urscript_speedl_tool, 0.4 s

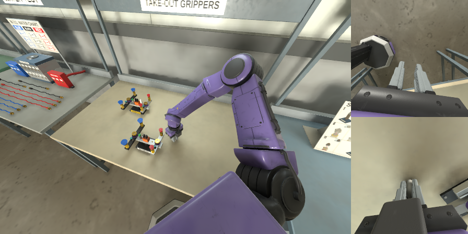R -6 644 391, 1 100 0, -76 1 -65, 15. L -522 448 -32, 0 100 0, -72 0 70, 26. Base. Head -30 48. Camera 669, 0 75 66, 100 0 0

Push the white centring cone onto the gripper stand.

speedl(in_tool([-0.006, 0.013, -0.133, 0.00, 0.00, -0.04]), a=5) # right
rq_move(255) # right
speedl(in_tool([0.000, 0.000, 0.000, 0.00, 0.00, 0.00]), a=5) # left
rq_move(184) # left
set_base([0.000, 0.000, 0.000])
set_head([0.00, 0.00])
